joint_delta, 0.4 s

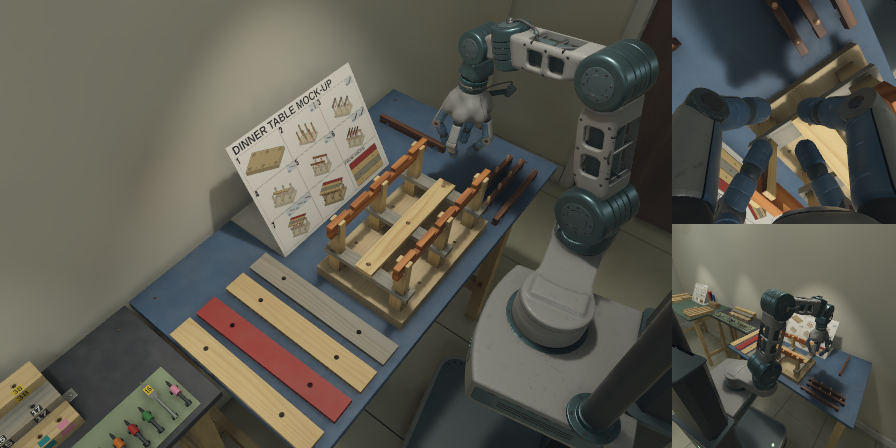R joints 92 -65 8 105 -3 68 -111, 367 -315 1013, 0 2 -100, 5 100 2, 38, tips 0 -29 158, 29 0 158, 0 28 157, -29 0 158. Torso joints 587. Base. Camera 162 686 1881, 30 -57 -76, -88 -47 0

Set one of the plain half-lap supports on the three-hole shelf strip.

R486595660362516475576501t500500500i500500500m500500500r500500500 B500500500
